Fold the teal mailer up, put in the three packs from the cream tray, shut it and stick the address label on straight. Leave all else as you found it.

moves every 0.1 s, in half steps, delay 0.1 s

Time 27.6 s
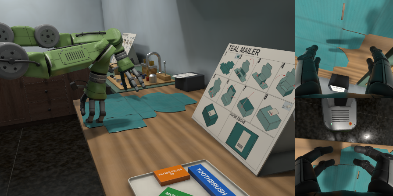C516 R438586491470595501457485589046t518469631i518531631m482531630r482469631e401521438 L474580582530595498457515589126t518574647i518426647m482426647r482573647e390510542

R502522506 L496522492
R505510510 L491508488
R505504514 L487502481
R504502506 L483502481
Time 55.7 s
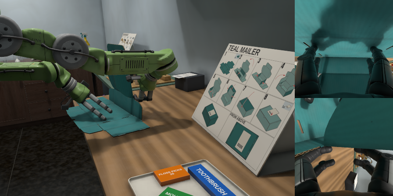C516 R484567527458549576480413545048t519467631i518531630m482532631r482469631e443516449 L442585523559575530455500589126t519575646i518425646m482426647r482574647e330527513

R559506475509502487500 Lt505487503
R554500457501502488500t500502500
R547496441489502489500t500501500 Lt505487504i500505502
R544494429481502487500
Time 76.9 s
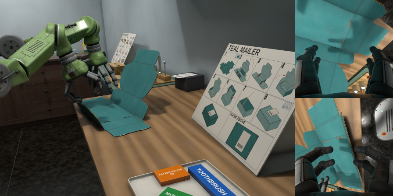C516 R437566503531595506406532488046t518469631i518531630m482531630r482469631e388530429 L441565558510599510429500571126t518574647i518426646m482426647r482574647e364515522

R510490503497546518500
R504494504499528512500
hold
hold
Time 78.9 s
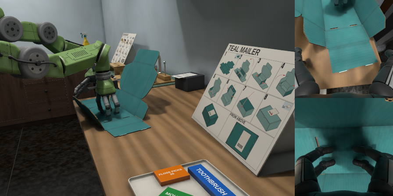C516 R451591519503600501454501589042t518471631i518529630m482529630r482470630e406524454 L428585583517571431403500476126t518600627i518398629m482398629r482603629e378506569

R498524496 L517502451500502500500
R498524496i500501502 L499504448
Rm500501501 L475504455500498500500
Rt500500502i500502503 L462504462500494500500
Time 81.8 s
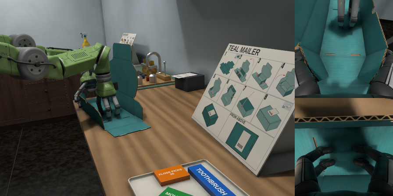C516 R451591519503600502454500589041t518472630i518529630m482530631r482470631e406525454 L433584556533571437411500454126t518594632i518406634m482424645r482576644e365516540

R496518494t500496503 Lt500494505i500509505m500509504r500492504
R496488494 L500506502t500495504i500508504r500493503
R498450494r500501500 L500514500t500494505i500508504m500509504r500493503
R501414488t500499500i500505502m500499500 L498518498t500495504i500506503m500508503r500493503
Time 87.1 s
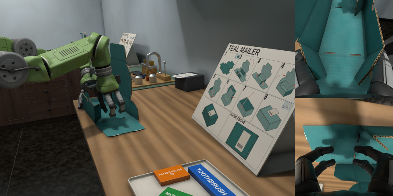C516 R464579492513599509453498588044t518470631i518530631m482529631r482471631e399525436 L433587557533571438411501454126t518578644i518412637m482418642r482582642e364520541

R563482452526496502500i500499500
R560490462530494506500
R561494474531494508500
R566500492531494508500
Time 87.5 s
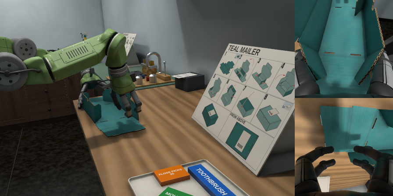C516 R477576484507595531450477584043t518470631i518530631m482529631r482471631e404526433 L433586557533571437411501454126t518578644i518412637m482418642r482582642e365520541

R571504510530494504500 Li500501500
R576504528526494498500
R577504544522496495500 Lm500513506
R559522553521496487500 Lm500514506r500488505
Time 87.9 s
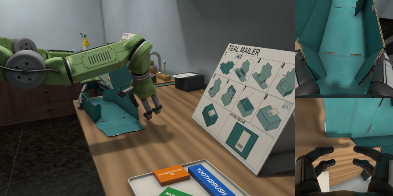C516 R492577489504588548447461576043t518470631i518530631m482529631r482471631e414526434 L433587557533571438411500454126t518578644i518412637m482418642r482582642e364520541

R531548554521496481500
R490544531517500475500 Lm500513505
R452520501510504473500
R431506484504506474500
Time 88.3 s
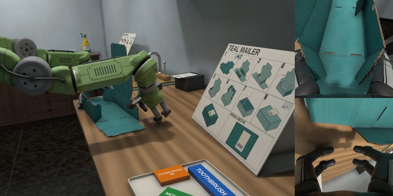C516 R496584497514580559440460569043t518470631i518530631m482529631r482471631e417530435 L433586558533571438411500454126t518579644i518412637m482418642r482582642e364520540

R429504482501506476500
R429504492495508484500 Lt500496502i500504503m500509504r500491504
R432500502488508493500
R434494510478510499500 Li500503502
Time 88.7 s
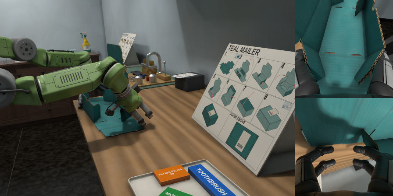C516 R481584494529578556439469573043t518470631i518529631m482529631r482471631e395536428 L433586557532571437411500454126t518578644i518414638m482418642r482580643e365520541

R441488513470514506500 Lm500509504
R451490521466516506500i500501500 Li500501500
R464496528466514506500
R478500541468512504500 Lt500497501i500500499m500508503r500493503
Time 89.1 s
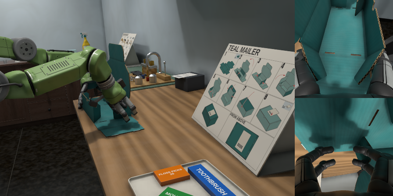C516 R469583498531590531449488585043t518470631i518529631m482528630r482471631e391532429 L433586557532571437411500454126t518578644i518414638m482418642r482580643e365520541

R489504557472510502500 Lt500498501i500499500m500507503r500494503
R498502564482506501500m500502500
R506500564492502500500 Lt500497502i500503502m500510505r500491504
R509496516m500502500
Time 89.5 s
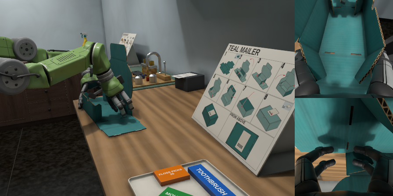C516 R468583509532593517454500589043t518470631i518530631m482529630r482471631e398530438 L433587557532571437411500454126t518578644i518412637m482418642r482581643e365520541

R511494451498500502500 Lm500509504r500491504
R515492413496500508500 Lt500498501i500501500m500507503r500493503
R519492407493500516500 Lt500499500i500499499m500505502r500495502
R521494413493500524500 Lt500501500i500498499m500504502r500496502
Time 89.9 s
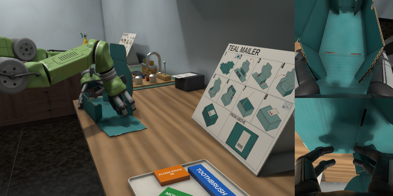C516 R471582496526596514454500589043t518470631i518530631m482530630r482471631e398528436 L433586557532571437411500454126t518578644i518413638m482418642r482581643e365520541

R519496419496498532500 Lt500501499r500497501
R518500423498498536500m500499500 Lt500499500i500501501m500507503r500494502
R516506427500498536500 Lm500506503r500495502
R513518447502498528500 Lt500498501i500504502m500508503r500493503
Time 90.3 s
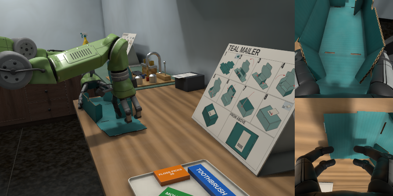C516 R475582479501599513454489588043t518470631i518530631m482530630r482471631e406524435 L433587557532571437411500454126t518578644i518412637m482418642r482581642e365520541

R508532469503498518500 Lt500496502i500506503m500511505r500489505
R503528484505500510500
R500512494 Li500504502
Lt500496502i500504502m500512505r500488505
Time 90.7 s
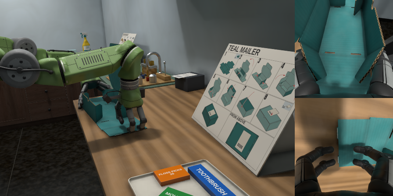C516 R476588475492598516455482587043t518470631i518530631m482529630r482471631e410524435 L433586557532571437411500454126t518578644i518414638m482418642r482581642e365520541

Lt500495502i500506503m500513506r500486506
Lt500496501i500504502m500512505r500488505
Lt500498501i500502501m500510504r500490504
Lt500499500i500499500m500508503r500492503
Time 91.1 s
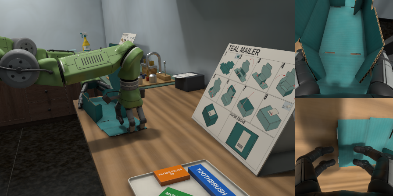C516 R475588475492598516455483587043t518470631i518530631m482529630r482471631e410525435 L433586557532571437411500454126t518577644i518415638m482418642r482581643e365520541

R502500500 Lt500501500m500507503r500493503
Li500499500m500506503r500494503
R500500500 Lt500499500i500501500m500507503r500493503
Lt500499500i500501500
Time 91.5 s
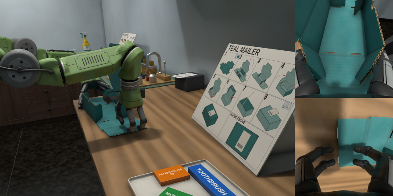C516 R476588475492598516455483587043t518470631i518530631m482529630r482471631e410525435 L433586557532571437411500454126t518579644i518413638m482418642r482581642e365520541

Lm500506503r500494503
Lt500498501i500502501m500509504r500491504
R498500500t500498500i500502500m500502500r500498500e500488502 Lt500496502i500504502m500511505r500489505e500494500
R494506498500502500500e496490500
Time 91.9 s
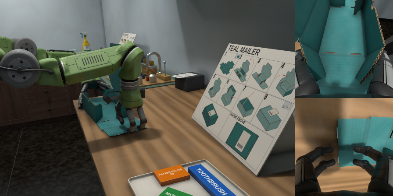C516 R476588475492598516455483587043t518470631i518530631m482529630r482471631e410525435 L433587557532571437411500454126t518578644i518414638m482418642r482581642e365520541

R490510499e492500498 Lm500512505r500488504
R488512499500504500500e490508497 Lt500496502i500505503m500512505r500487505
R488508499500504500500e490506497
R488510499500504500500e490504497 Li500504502r500488505
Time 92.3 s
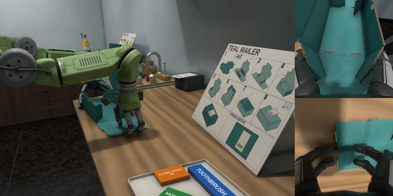C516 R474590475493598516457483589047t518469631i518531631m482531630r482469631e408524434 L433586557532571437411500454126t518577644i518415639m482418642r482580643e365519541

R490510501500504500500e490504497 Lt500498501i500501501m500510504r500490504
R490506507e494502500 Lt500499500i500499499m500508503r500492503
R489502513e496502502 Lt499500500i500498499m500506503r500494503
R491502517 Li500498499m500505503r500495502
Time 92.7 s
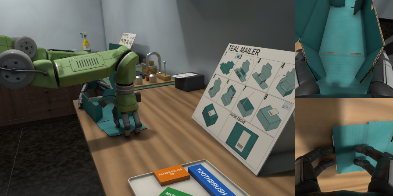C516 R471591476493599515459483589047t518469630i518531631m482531630r482469630e406525434 L433586557532571437411500454126t518578644i518414638m482418642r482580643e365519541

R493502514 Lt500499501i500501501m500508504r500493504
R495502510 Lt501498501i500503501r500492503
R494502506504500502500t500503500r500502500 Lt501499501i500502501m500507503r500494503
R496498506508500504500r500503500 Li500499500m500506503r500495502
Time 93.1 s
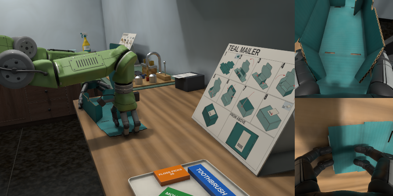C516 R471591478493598516459483589050t518466631i518531631m482531630r482466631e406525434 L433586557532571437411500454126t518578644i518414638m482418642r482580643e365519541

R496492504514500507500t500505500 Li500498499m500505502r500496502
R498488504517500509500r500504500 Lt500499500
R498488504516500507500t500506499r500505499 Li500499499m500504502r500498501
R498486506516500507500t500504500i500498500m500498500 Lt500500499m500503502
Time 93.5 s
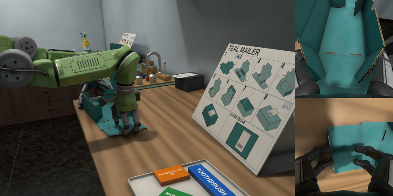C516 R471589478489596524460473587050t518466632i518531631m482531630r482466631e407524433 L433586558533571437411500454126t518579644i518411637m482417641r482581643e365519541

R496486506516500507500t500505499i500495499m500495499r500507499 Lt500498501i500503502m500506503r500495502
R496482506516500507500i500494498m500494498r500508498 Lt500495503i500509505m500513506r500491504
R496480506516500507500 Lt500495503
R496480508516500507500 Lt500495502i500507504
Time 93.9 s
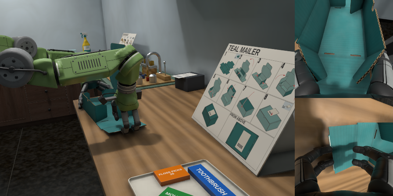C516 R470585478484592535461461584044t518467632i518527629m482527629r482467631e407523432 L433586558533571437411500454126t518579644i518413637m482416641r482580643e365519541

R495480510516500507500t500503499i500501500m500501500r500505499 Li500505502m500512505
R493478512514498507500i500502501m500502501r500504500
R491478515512498507500t500501500i500503501m500503501r500503501 Li500504502r500492503
R491480517512500507500i500503501m500503501r500502501 Lm500513505
